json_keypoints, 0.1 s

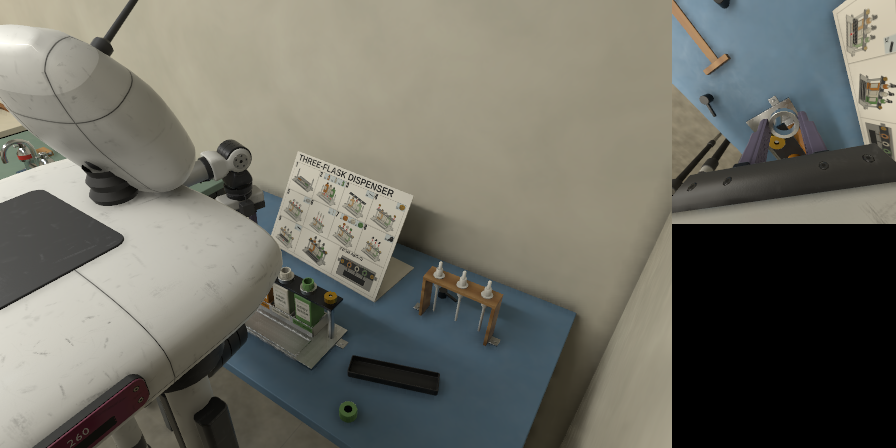R 596 291 170, 0 1 -100, 95 -31 0, 39. Base. Camera -49 -482 852, 67 49 -56, 59 -81 -1
{"arm": {"points": [595.8, 290.4, 290.1, 567.9, 300.4, 170.1, 623.6, 282.2, 170.0]}, "base": [0.0, 0.0, 0.000]}

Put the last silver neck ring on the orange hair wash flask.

{"arm": {"points": [579.4, 239.8, 312.1, 568.9, 243.5, 192.2, 587.9, 237.3, 192.0]}, "base": [-0.1, 0.1, 0.000]}
